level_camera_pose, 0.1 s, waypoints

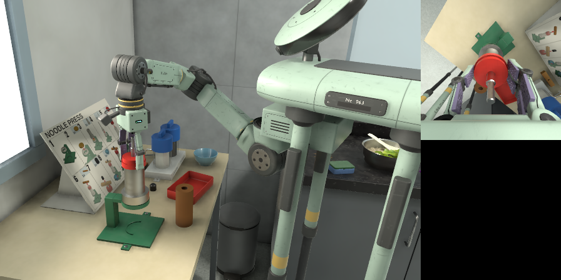R -195 404 840, 0 100 0, -59 0 81, 64. Base. Camera 644, 2 37 93, 100 -4 0
R451601460500600500441500581064 B500500500

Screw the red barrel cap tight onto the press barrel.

R451601460500600500491500600055
